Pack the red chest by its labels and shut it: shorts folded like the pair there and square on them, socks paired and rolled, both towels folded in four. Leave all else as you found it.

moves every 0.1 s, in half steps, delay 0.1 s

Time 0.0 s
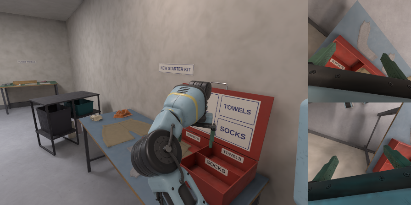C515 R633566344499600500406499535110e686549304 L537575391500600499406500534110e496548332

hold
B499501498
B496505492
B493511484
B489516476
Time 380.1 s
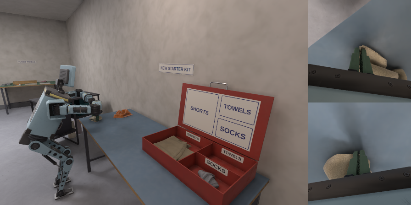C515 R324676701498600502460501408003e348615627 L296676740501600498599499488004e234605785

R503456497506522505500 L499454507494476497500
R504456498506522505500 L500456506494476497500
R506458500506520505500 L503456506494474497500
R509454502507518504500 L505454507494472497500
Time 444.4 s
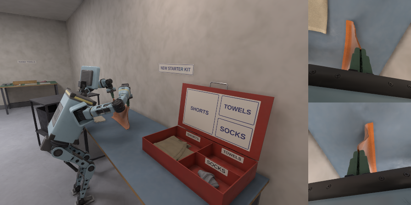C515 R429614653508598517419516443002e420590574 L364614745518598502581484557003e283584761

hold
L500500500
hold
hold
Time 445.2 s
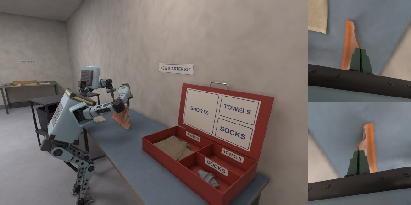C515 R429614654508598516419516443002e420589575 L364614745518598502581484557003e283584762

hold
hold
hold
hold
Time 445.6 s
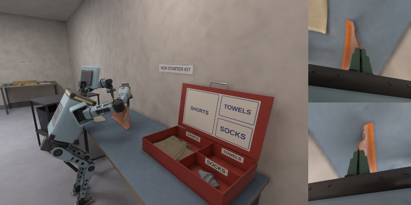C515 R429614654508598516419516443002e420589575 L364614745518598502581484557003e283584762

hold
hold
hold
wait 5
R510512507499500501500 L512512508499500501500
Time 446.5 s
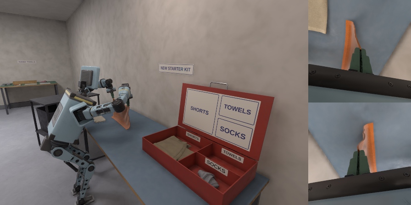C515 R429614654508598516419516443002e420589575 L364614745518598502581484557003e283584762

R522526515497500503500 L523526516497500503500e515504498
R528532520497500506500 L529534519497500506500
R528530520 L528530517499500504500
R526530519497500503500 L525530517497500503500
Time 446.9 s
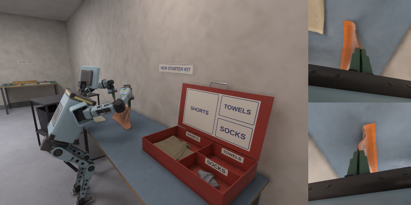C515 R432618656506599515419514443002e421591577 L367618747516599501581486557003e286585761

R525530517497500503500 L525528517497500503500
R523528519497500503500e501502520 L528530517497500503500
R525530517497500503500e501504520 L528530517497500503500
R526528519497500503500 L526530519497500503500
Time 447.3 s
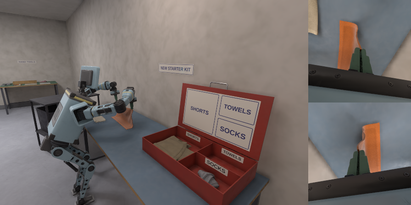C515 R438625660503599513419510443002e421593582 L374625752513599498581490557003e292588760

R526530519497500503500 L526530519499500504500
R528530520 L526530519499500504500
R529532519499500501500 L526532519
R529532519 L529532519
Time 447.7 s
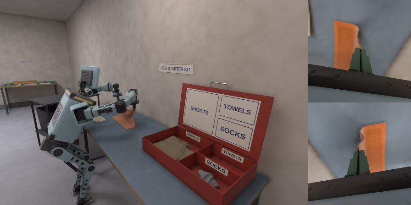C515 R444632665501599511419507442002e422596588 L380632756510599497582493557003e298591759

R528532520499500501500 L531532520499500501500
R528532520 L531532520
R529532521499500501500 L529534519
R529532521 L528532520499500501500
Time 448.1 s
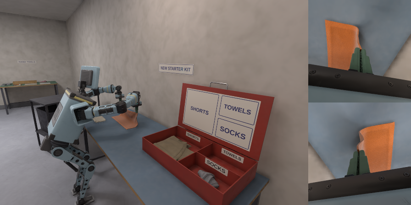C515 R450639669500600510418505442002e422599594 L386639760509599496582495557003e305595757

R528532520 L529532521e536510479
R529532519499500501500 L531532520
R526530516 L526530516
R504514504503500497500 L503516503501500499500
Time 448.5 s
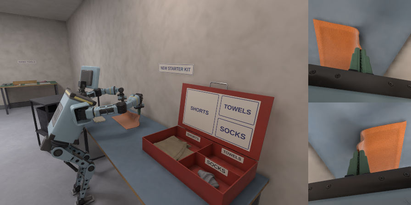C515 R457647673498600509419504442002e420603603 L393646764509600495582496557003e312598753

R481502488505500494500e509496452 L480500487504500496500
R469494477505500494500 L468490479505500491500
R467492477505500494500 L467494477504500493500
R468496479505500494500 L468496479503500494500
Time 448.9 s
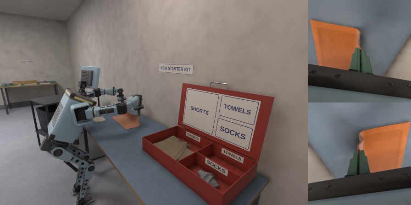C515 R455648672502599512419508442002e422603597 L391648763512599498582491557003e307598756

R471498479504500493500 L471496479504500493500
R469502477504500493500 L469500477505500491500
R465506476507500493500 L467506477505500491500e457496517
R465510476507500493500 L465508476505500491500e453494516
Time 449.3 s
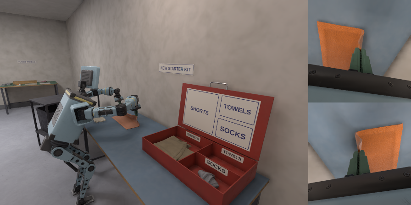C515 R448647667508598516419516443002e423603586 L384648758518598502581484557003e297598761

R465510476507500490500 L465508476507500490500
R465510476507500490500 L465510476507500490500
R467512477508500491500 L467512477507500490500
R469518477507500490500 L468516479507500490500
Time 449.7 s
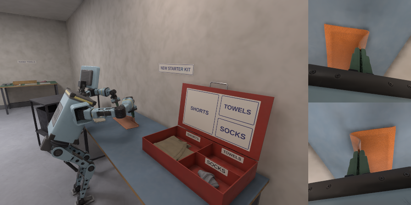C515 R440649662516596521421525444002e423605575 L376649753525596507579475556003e286598764

R469524477508500488500 L468524479508500488500
R469528477508500488500 L468528479508500488500
R471528479508500488500 L469526480508500488500
R469526480508500488500 L469526480508500488500
